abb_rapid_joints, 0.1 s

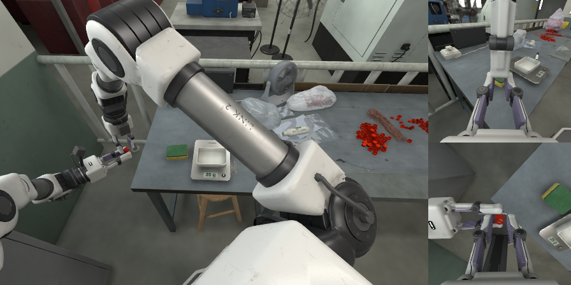R joints 123 -13 78 21 -44 -5, 639 -117 201, 0 14 -99, 0 -99 -14, 26. L joints 94 -14 59 98 -76 35, 639 -103 170, 0 -99 -14, -100 0 0, 17. Torso joints 697. Camera 113 -52 744, 46 -43 -77, -68 -73 0
T_ROB_R: MoveAbsJ [122.9,-12.5,78.3,21.0,-44.1,-4.7], vmax, fine, tool0;
T_ROB_R: g_MoveTo 26.0;
T_ROB_L: MoveAbsJ [94.0,-13.9,59.2,97.5,-76.3,34.8], vmax, fine, tool0;
T_ROB_L: g_MoveTo 16.9;
Set_torso [697.1];

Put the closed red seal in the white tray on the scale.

T_ROB_R: MoveAbsJ [122.4,-12.6,78.1,21.0,-43.7,-4.7], vmax, fine, tool0;
T_ROB_L: g_MoveTo 0.4;
